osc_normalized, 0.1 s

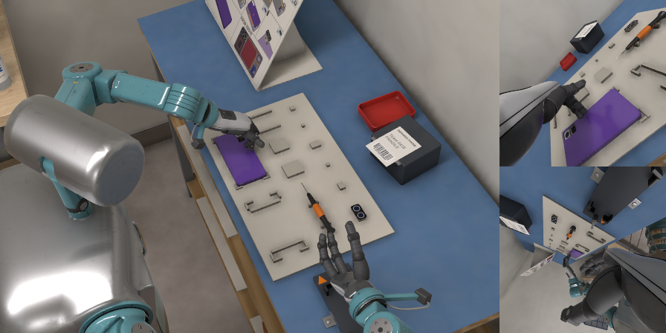R 501 -135 217, 16 89 42, -27 45 -85, 76, tips 15 1 124, 24 92 125, 7 92 125. L 452 285 42, 0 -1 -100, -100 1 0, 0, tips 54 -91 85, 16 -75 129, 5 -69 125. Base. Camera 171 -765 1305, 17 61 -78, 92 -38 -9

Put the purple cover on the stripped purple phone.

[0.000, 0.000, 0.000, 0.000, 0.000, 0.000, -0.59, 0.000, 0.000, 0.000, 0.000, 0.000, 0.000, 0.000, 0.000, 0.000, -0.001, -0.002, -0.012, 0.000, 0.000, 0.000, 1.00, -0.022, 0.011, -0.005, 0.001, -0.024, 0.000, 0.000, 0.000, 0.000, 0.000, 0.000, 0.000]
